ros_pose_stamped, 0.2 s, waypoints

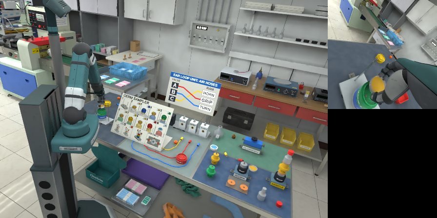R 87 509 980, 0 1 -100, 9 100 1, 45, tips 15 14 124, 24 75 125, 6 74 125. Base. Camera 429 -1027 1786, 9 88 -47, 99 -5 9
pose: {position: {x: 0.0873, y: 0.5093, z: 0.9798}, orientation: {x: -0.044, y: -0.999, z: -0.004, w: 0.002}}
gripper: {position: 0.0454}
thumb: {thumb_x: 0.0153, thumb_y: 0.0141, thumb_z: 0.1243}
index: {index_x: 0.0236, index_y: 0.0746, index_z: 0.1255}
middle: {middle_x: 0.0062, middle_y: 0.0744, middle_z: 0.1250}
base: {forward: 0.0000, left: 0.0000, turn_left: 0.000}

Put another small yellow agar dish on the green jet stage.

pose: {position: {x: 0.0917, y: 0.4971, z: 0.9706}, orientation: {x: -0.048, y: -0.999, z: -0.001, w: -0.001}}
gripper: {position: 0.0309}
thumb: {thumb_x: 0.0161, thumb_y: 0.0280, thumb_z: 0.1225}
index: {index_x: 0.0227, index_y: 0.0673, index_z: 0.1244}
middle: {middle_x: 0.0062, middle_y: 0.0672, middle_z: 0.1232}
